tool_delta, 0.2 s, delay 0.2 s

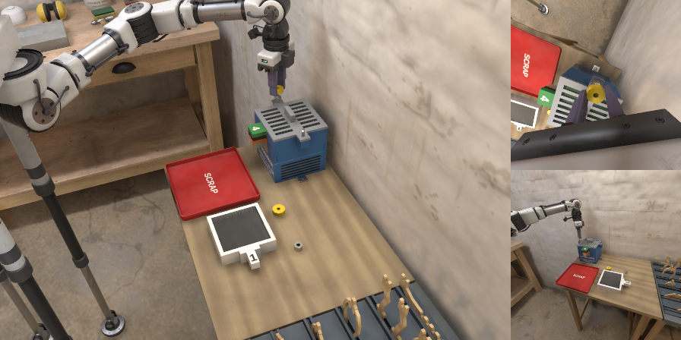R 22 672 1127, 0 100 0, 56 0 83, 31. Base. Camera 865, -4 65 76, 100 6 0

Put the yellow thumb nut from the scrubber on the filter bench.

R460444490500500538491 B500500500
